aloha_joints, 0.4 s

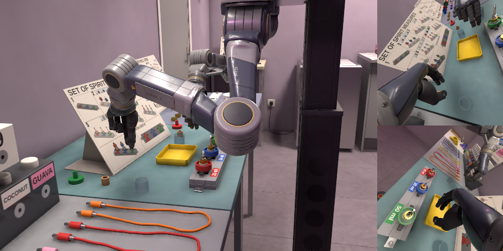R joints 50 51 -103 125 57 -65 -10, 275 -1 112, 1 1 -100, 9 100 1, 24, tips 15 27 125, 24 67 126, 7 66 125, -10 40 66, -21 39 60. L joints 87 52 -81 107 82 -81 -47, 393 269 133, 0 0 -100, -50 87 0, 20, tips 15 -29 124, 23 -65 125, 7 -64 125, -10 -40 66, -22 -40 59. Torso joints 658. Base. Camera -16 1117 447, 26 -92 -28, -96 -26 -4
[1.519, 0.916, -1.422, 1.861, 1.435, -1.418, -0.814, 0.21, 0.015, -0.029, 0.124, 0.023, -0.065, 0.125, 0.007, -0.064, 0.125, -0.010, -0.040, 0.066, -0.022, -0.040, 0.059, 0.869, 0.889, -1.805, 2.178, 0.987, -1.137, -0.180, 0.25, 0.015, 0.027, 0.125, 0.024, 0.067, 0.126, 0.007, 0.066, 0.125, -0.010, 0.040, 0.066, -0.021, 0.039, 0.060, 0.658, 0.000, 0.000, 0.000]

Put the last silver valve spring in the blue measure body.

[1.518, 0.916, -1.422, 1.860, 1.434, -1.418, -0.814, 0.21, 0.014, -0.030, 0.124, 0.023, -0.065, 0.125, 0.007, -0.064, 0.125, -0.010, -0.040, 0.065, -0.021, -0.040, 0.059, 1.242, 1.041, -1.901, 2.116, 1.339, -1.066, -0.678, 0.25, 0.015, 0.027, 0.125, 0.024, 0.067, 0.126, 0.007, 0.066, 0.125, -0.010, 0.040, 0.066, -0.021, 0.039, 0.060, 0.658, 0.000, 0.000, 0.000]
